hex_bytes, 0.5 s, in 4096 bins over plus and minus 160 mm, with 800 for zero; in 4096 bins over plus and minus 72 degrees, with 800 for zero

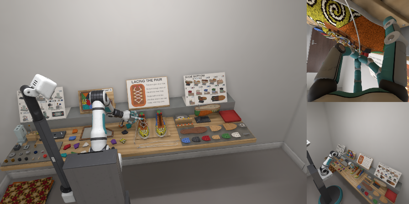R -202 1067 1452, 80 52 30, 6 -57 82, 3, tips 0 -9 134, 91 -30 144, 6 7 134, -7 9 134, -95 -31 143. Base. Camera 1203, -3 53 85, 100 5 0

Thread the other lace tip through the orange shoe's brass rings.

5EFA0054F99D9ED9F7FFF80080C7F78008008007FF7FA7EF80C7FD7ED800800800800800800
